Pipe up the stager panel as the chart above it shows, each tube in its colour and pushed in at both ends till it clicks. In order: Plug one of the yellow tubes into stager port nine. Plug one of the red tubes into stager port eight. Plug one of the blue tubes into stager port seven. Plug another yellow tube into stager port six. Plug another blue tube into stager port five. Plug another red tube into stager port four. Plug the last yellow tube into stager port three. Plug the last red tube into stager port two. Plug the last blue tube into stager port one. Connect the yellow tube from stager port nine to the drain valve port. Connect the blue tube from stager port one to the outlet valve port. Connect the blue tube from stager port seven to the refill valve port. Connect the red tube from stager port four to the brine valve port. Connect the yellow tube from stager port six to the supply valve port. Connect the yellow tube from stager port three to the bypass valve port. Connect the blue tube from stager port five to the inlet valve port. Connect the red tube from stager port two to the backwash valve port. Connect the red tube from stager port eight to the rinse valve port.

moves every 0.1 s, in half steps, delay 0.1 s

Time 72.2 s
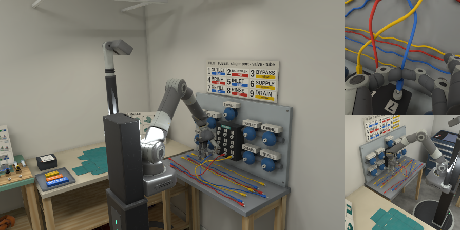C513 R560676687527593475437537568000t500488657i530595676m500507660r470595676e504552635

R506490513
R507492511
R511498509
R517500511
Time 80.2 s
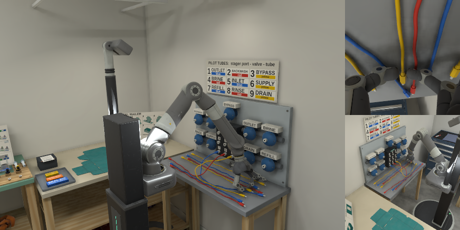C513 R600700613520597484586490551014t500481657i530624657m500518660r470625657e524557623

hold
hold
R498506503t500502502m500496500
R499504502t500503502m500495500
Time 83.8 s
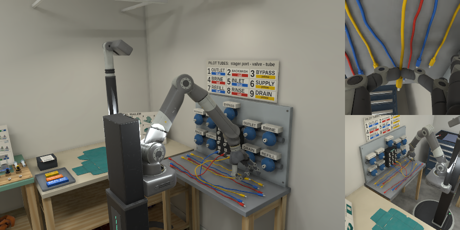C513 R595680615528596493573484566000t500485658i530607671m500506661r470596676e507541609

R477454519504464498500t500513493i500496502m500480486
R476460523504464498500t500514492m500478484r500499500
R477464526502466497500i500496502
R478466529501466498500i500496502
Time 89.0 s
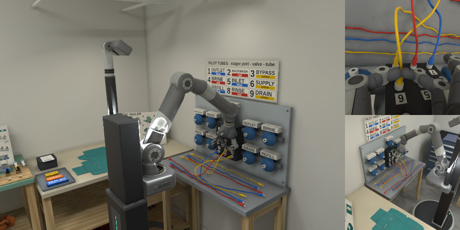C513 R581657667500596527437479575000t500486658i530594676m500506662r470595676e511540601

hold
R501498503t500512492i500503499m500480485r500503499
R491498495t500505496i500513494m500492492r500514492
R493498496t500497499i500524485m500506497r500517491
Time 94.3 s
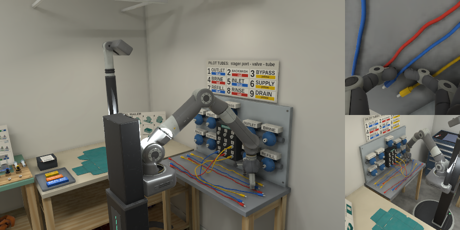C513 R611701625505600503517496599013t500477657i530624657m500513660r470625657e538563609

Rm500495500
Rm500495500
Rm500494500
Rm500494500
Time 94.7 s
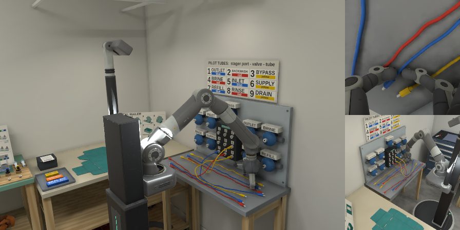C513 R611701625505600503517496599008t500476657i530624657m500507661r470625657e538563609

R500506500t500505499i500499501m500496497r500499501
Rt500511497i500495505m500489492r500495504
Rt500515494i500493506m500482487r500493506
Rt500515494i500493506m500482487r500493506
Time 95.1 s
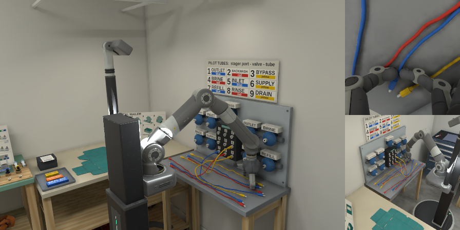C513 R611701624505600503517496599000t500480657i530621660m500503658r470621660e538563609

Rt500514494i500492506m500483489r500492506
Ri500492506m500483489r500492506
Rm500482488r500492506
Rt500514493i500492506m500481488r500492505
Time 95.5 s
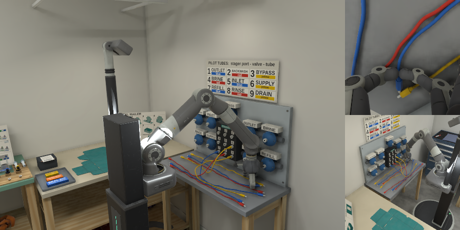C513 R611701625505600504517496599000t500481657i530617663m500503659r470613666e538563609

Ri500492506m500481487r500492505
Rt500515493
Ri500492505r500492505
Ri500492505
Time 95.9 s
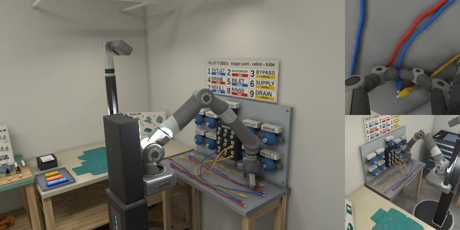C513 R611701625505600505516494598000t500481658i530614666m500503660r470608670e538563608

Rt500515492i500492505m500480486
Ri500492505r500495503
Ri500492505
Ri500492505
Ri500492505
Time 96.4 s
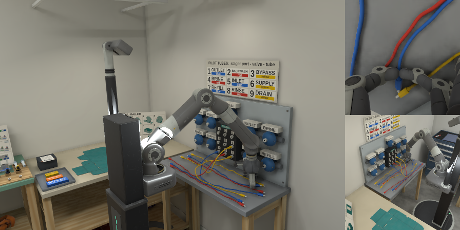C513 R611701625505600505516494598000t500481658i530612667m500503660r470606671e538563607

hold
R498500496i500492505
R498478496
R494452491498498499500i500492505
R484430481501494498500i500492504r500498501
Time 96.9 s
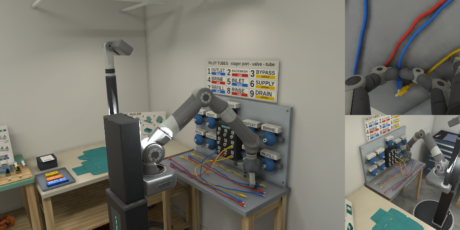C513 R610695624505600505516494599000t500482659i530604672m500503660r470602673e535559606

R471422468504490500500
R458424462509486501500t500515491i500495502
R446424466510480499500i500495502r500498501
R439424481508476498500
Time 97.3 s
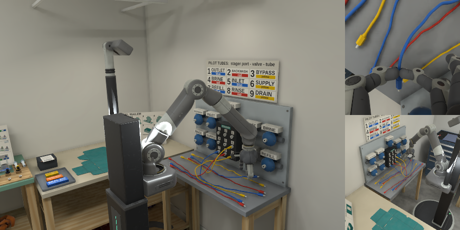C513 R601678617506599511505488599000t500482659i530597675m500503660r470601674e523546596

R435424502507476497500
R435428521504476498500
R436434538502474497500r500499500
R439444554500472496500
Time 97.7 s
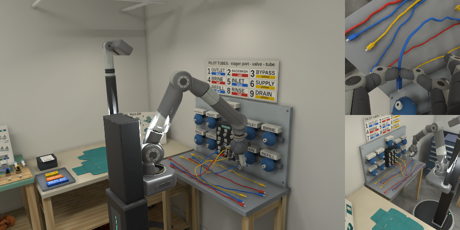C513 R587662621507598516485485598000t500482659i530595676m500504660r470599675e505535590

R439452564498472496500r500499500
R440464574496474495500r500497501
R443474580496474495500
R447484585497474493500r500497501
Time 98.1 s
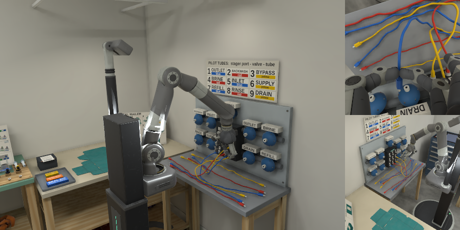C513 R574654637508598515464489593000t500482658i530595676m500504660r470596676e493532591

R451494587495476492500
R454504589493476493500
R465510591493476493500
R479518588495480492500
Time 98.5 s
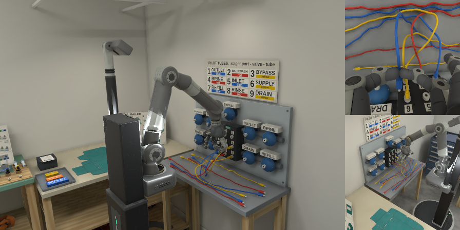C513 R564654657512599512447496585000t500482658i530595676m500504661r470595676e492532596

R496522575497486493500
R513520551498492496500
R522514530
R514506511
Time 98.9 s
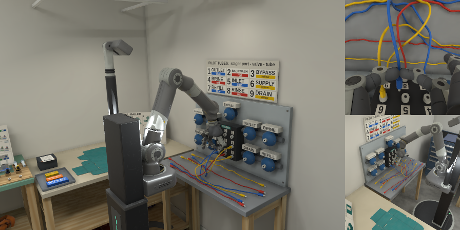C513 R565658669514598510441500581000t500482658i530595676m500504661r470595676e497535602

hold
hold
hold
hold
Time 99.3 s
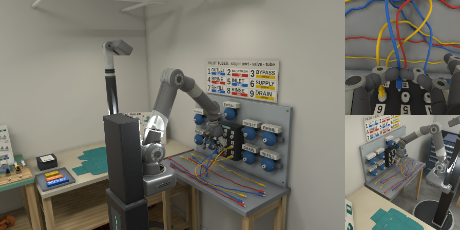C513 R566658669514598511441500581000t500482658i530595676m500504661r470595676e498535603

hold
hold
hold
hold
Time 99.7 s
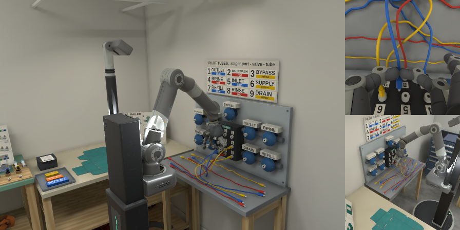C513 R566658669514598511441499581000t500482658i530595676m500504661r470595676e498535603

R500496514
R500494526
R500496526
R503498518
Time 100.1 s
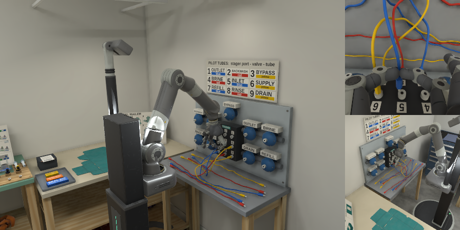C513 R566657674514598511441500581000t500482658i530595676m500504661r470595676e499536605

R505500510
R507506507
R509508508
R509504508
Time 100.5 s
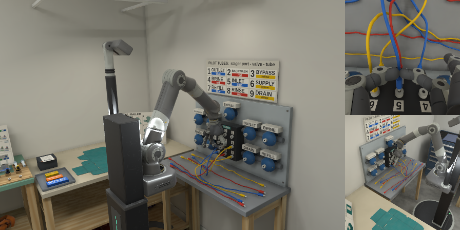C513 R568658676514598511441500581000t500482658i530595676m500504661r470595676e501537607

R509494508
R509484508
R509488508
R511496509
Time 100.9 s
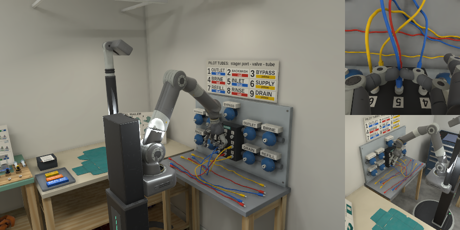C513 R569657677514598511441499581000t500482658i530595676m500504661r470595676e502538607

R514500511
R518500513
R519500514e505506515
R520500513
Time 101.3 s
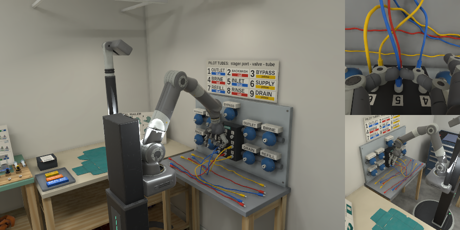C513 R571657679514598511441499581000t500482658i530595676m500504661r470595676e503539609

R515500509
hold
hold
R502498501t500513493i500502499m500482487r500503499
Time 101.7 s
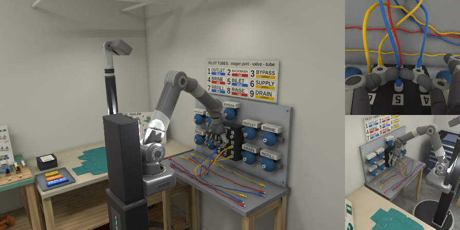C513 R571657679514598511442499581000t500482658i530595676m500504661r470595676e503539610

R493496493t500507495i500513493m500494493r500514493
R494496494t500500498i500521488m500509498r500517491
Rt500498499i500523486m500514499r500521487
Rt500497500i500519486m500514500r500516489
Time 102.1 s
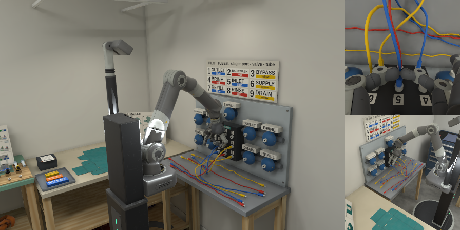C513 R570656678514598511441499581004t500482657i530613666m500510659r470611668e502538608

Rt500497501m500509501r500512490
Ri500506495m500503501r500507494
Rr500505496
R498496499
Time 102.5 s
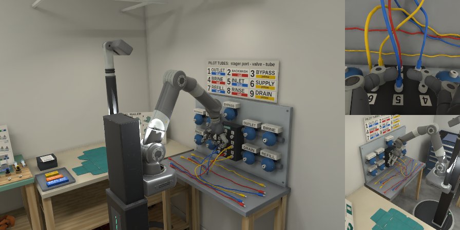C513 R570656678514598511441499581016t500479658i530625656m500519660r470622660e502538608

R491476492
R482456487t500501500
R474454489500496500500
R467468496500490500500
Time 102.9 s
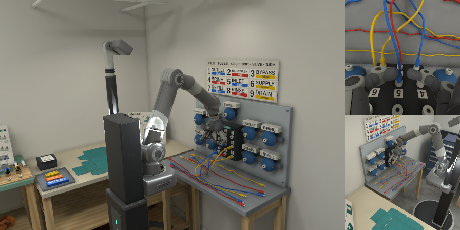C513 R567650676514598511441499580016t500479658i530625657m500518660r470623659e498536606

R454496509499482502500
R439520519499474502500
R431534528499468502500
R424540531501466503500
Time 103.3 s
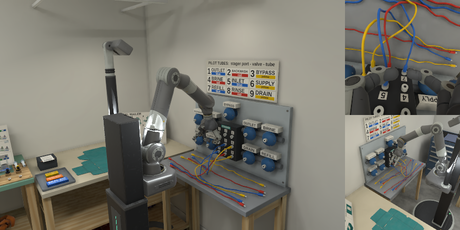C513 R555651678512598513428499570015t500480658i530625657m500518660r470623658e493534603

R423540530501464503500
R423538530501464503500
R422538531501464503500
R421538529501464503500
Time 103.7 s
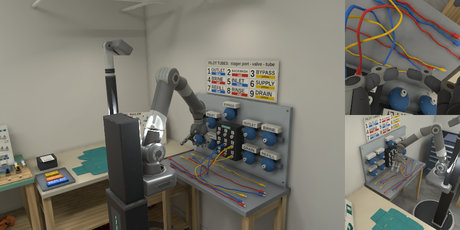C513 R538660686506599516412498547015t500480658i530625657m500518660r470623658e493534605

R423538530501464503500
R423540530501464503500
R423540530499466502500
R424540531499466502500
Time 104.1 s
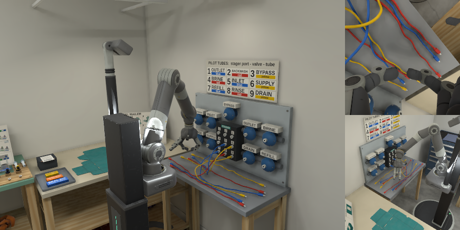C513 R520669692500599516402497521015t500480658i530625657m500518660r470623658e494536610

R426540529501464503500
R429538527501466503500
R444528522499474502500
R460518515499482502500
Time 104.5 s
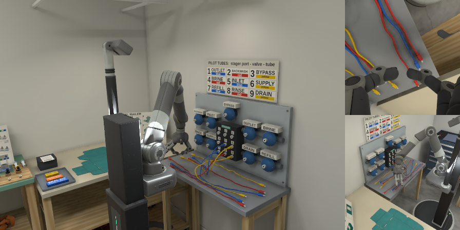C513 R503678699495599514400496493015t500480658i530625657m500518660r470623658e497540619

R480510506
R494504501502498501500
hold
hold
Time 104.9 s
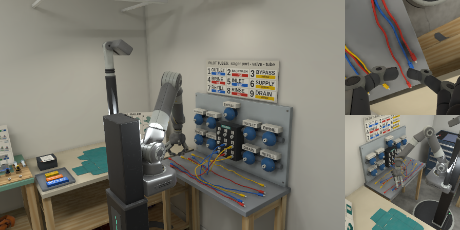C513 R500679700494599514401495488015t500480658i530625657m500518660r470623658e497541621

R490514501497494501500t500498500m500501500
R479532503494488499500
R468546506490484496500
R461554506488480497500
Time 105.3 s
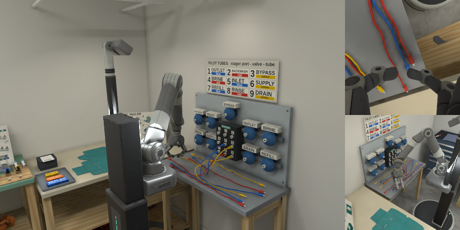C513 R497684701494599511402495482017t500479658i530625657m500519660r470623658e498543624

R467558503489482498500
R479554503492488497500
R490542501
R497528501
